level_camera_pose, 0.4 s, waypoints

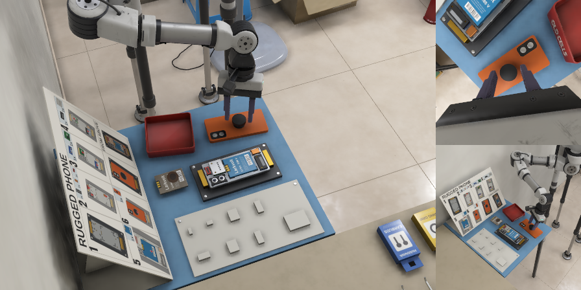R 32 1082 884, -4 95 -31, -99 1 15, 50. Camera 1126, -2 81 59, 100 2 0
R508770471496595469401501515050

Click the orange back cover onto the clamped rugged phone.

R508774471496595470401500515050
